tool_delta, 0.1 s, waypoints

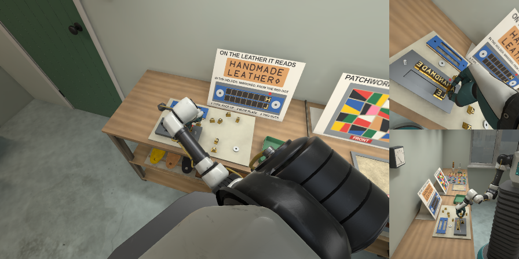R -23 654 480, -3 99 -11, 25 11 96, 5, tips 15 32 124, 16 60 125, 7 45 62, -10 43 56, -22 42 51. Base. Head -38 55. Camera 739, 0 82 57, 100 0 0

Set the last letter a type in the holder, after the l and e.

R539488513503501505495t502517494i503483493m500500500r500500500l501499501 B500500500 E501500
